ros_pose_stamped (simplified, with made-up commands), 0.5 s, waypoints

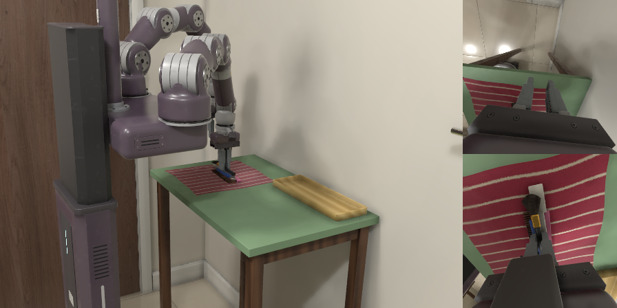R 399 185 36, 0 0 -100, 100 -7 0, 11. L 469 373 98, 1 0 -100, 99 -10 1, 27. Base. Camera -473 -1275 597, 50 81 -29, 85 -52 2
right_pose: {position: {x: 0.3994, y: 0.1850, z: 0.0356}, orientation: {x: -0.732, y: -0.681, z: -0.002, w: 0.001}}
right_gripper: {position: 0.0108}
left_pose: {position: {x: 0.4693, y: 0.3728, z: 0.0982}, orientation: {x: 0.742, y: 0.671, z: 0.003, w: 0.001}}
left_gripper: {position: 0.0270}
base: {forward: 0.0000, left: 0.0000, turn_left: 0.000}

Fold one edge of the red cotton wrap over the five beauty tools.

right_pose: {position: {x: 0.3996, y: 0.1847, z: 0.0372}, orientation: {x: -0.732, y: -0.681, z: -0.005, w: 0.003}}
right_gripper: {position: 0.0258}
left_pose: {position: {x: 0.4707, y: 0.3711, z: 0.0980}, orientation: {x: 0.742, y: 0.671, z: 0.003, w: 0.001}}
base: {forward: -0.0002, left: 0.0000, turn_left: 0.000}
